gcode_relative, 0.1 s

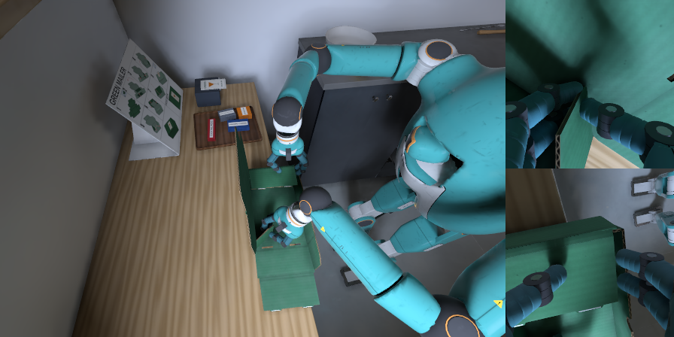R 498 -86 899, -12 2 -99, -98 16 12, 42, tips 0 -28 144, 12 30 147, -12 31 147. L 581 91 819, 35 -9 -93, -46 85 -26, 0, tips 0 -1 138, 12 -13 146, -12 -11 147. Base. Camera 671 352 1508, -8 -60 -80, -99 14 0

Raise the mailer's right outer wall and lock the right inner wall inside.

T1 G91 G1 X13.4 Y-0.2 Z-1.1 A-0.3 B-2.2 C-0.3 S41.5
T1 M100 (thumb) 0.0 -6.9 2.3
T1 M100 (index) 0.0 4.3 0.9
T1 M100 (middle) 0.0 3.2 0.9
